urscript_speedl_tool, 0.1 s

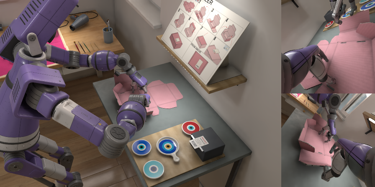R 15 1019 1018, 18 98 12, 11 -14 98, 33, tips 17 15 109, 15 81 112, 6 44 74, -10 40 66. L -9 1074 1210, 1 100 0, -90 1 43, 42, tips 14 -4 124, 15 -78 125, 6 -43 74, -10 -40 65. Base. Camera 1891, 0 66 75, 100 0 0

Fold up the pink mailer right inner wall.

speedl(in_tool([0.029, 0.108, -0.067, 0.09, 0.28, 0.48]), a=5) # right
rq_move(175) # right
set_thumb([-0.005, -0.010, 0.015]) # right
set_index([0.000, 0.000, 0.000]) # right
set_middle([0.000, 0.000, 0.000]) # right
set_ring([0.000, 0.000, 0.000]) # right
speedl(in_tool([0.000, 0.000, 0.000, 0.00, 0.00, 0.00]), a=5) # left
rq_move(140) # left
set_thumb([0.000, 0.000, 0.000]) # left
set_index([0.000, 0.000, 0.000]) # left
set_middle([0.000, 0.000, 0.000]) # left
set_ring([0.000, 0.000, 0.000]) # left
set_base([0.000, 0.000, 0.00])
